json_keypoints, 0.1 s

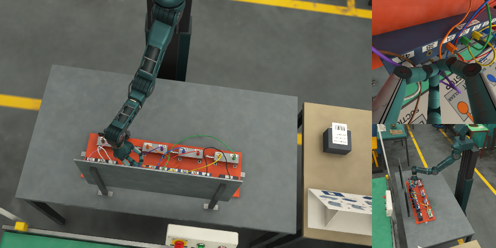R 606 -107 115, 39 57 -72, 42 59 69, 1, tips 0 0 148, 11 7 151, -12 7 151. Base. Camera 1149 25 1927, -39 4 -92, -3 100 6
{"arm": {"points": [558.6, -174.5, 201.7, 601.4, -112.8, 107.5, 610.3, -100.4, 122.1], "thumb": [0.0, 0.1, 147.5], "index": [11.4, 6.6, 150.6], "middle": [-11.5, 6.7, 150.5]}, "base": [0.0, 0.0, 0.000]}

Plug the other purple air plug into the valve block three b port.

{"arm": {"points": [558.2, -173.9, 201.3, 598.3, -117.2, 101.8, 613.5, -95.9, 126.5], "thumb": [0.0, 14.6, 137.0], "index": [-15.3, -8.3, 130.3], "middle": [14.4, -8.6, 130.8]}}
